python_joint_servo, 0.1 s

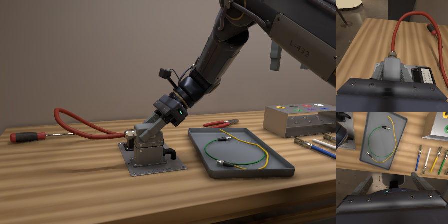R joints -29 31 10 78 -21 85 43, 446 -10 1122, 0 0 -100, 0 -100 0, 110. L joints -3 57 4 72 -80 76 -57, 620 320 936, 15 75 -64, 98 -20 0, 41. Torso joints 523. Camera 19 602 1167, 83 -49 -25, -50 -86 2
right.servo_j([-0.501, 0.548, 0.183, 1.354, -0.369, 1.480, 0.744])
right.gripper.move(0.110)
left.servo_j([-0.051, 0.994, 0.074, 1.258, -1.388, 1.335, -1.003])
left.gripper.move(0.041)
torso.move(0.523)

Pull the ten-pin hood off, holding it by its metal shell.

left.servo_j([-0.043, 0.981, 0.083, 1.261, -1.376, 1.327, -1.015])
left.gripper.move(0.031)
